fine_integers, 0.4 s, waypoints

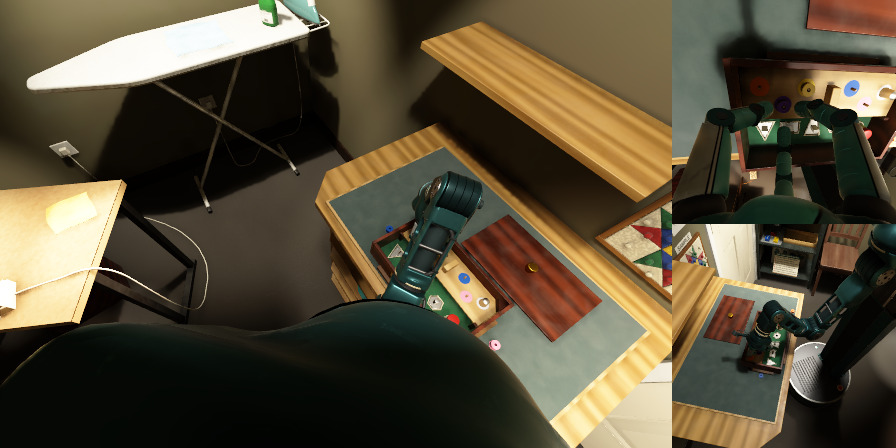R 492 -37 99, 1 -18 -98, -87 -48 8, 30, tips 0 -24 153, 20 12 153, -21 12 152. Base. Camera 91 28 703, 47 22 -86, 43 -90 0
49218,-3729,9931,25770,-15100,1470,3048,0,-2371,15262,1996,1152,15268,-2067,1193,15242,0,0,0

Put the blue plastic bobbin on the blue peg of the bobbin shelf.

49988,8063,8856,23155,-14520,2394,3113,0,-2356,15262,1980,1155,15263,-2108,1191,15272,-1,2,-3
